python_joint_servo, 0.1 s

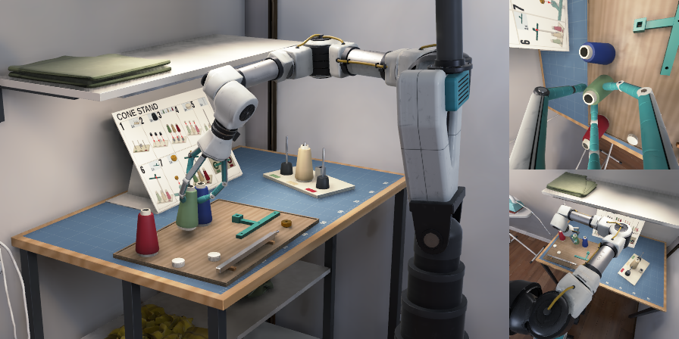R joints 95 27 -95 100 -121 81 111, 630 -30 113, 49 -7 -87, -70 56 -44, 37, tips 0 -23 199, 23 13 199, -22 13 199. Torso joints 293. Camera -316 1637 772, 40 -87 -30, -91 -42 0
arm.servo_j([1.658, 0.474, -1.656, 1.743, -2.108, 1.422, 1.944])
arm.gripper.move(0.037)
arm.move_thumb(0.000, -0.023, 0.199)
arm.move_index(0.023, 0.013, 0.199)
arm.move_middle(-0.022, 0.013, 0.199)
torso.move(0.293)

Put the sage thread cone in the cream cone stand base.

arm.servo_j([1.760, 0.513, -1.614, 1.825, -2.005, 1.501, 1.944])
arm.gripper.move(0.022)
arm.move_thumb(0.000, -0.011, 0.195)
arm.move_index(0.007, 0.005, 0.194)
arm.move_middle(-0.005, 0.002, 0.193)
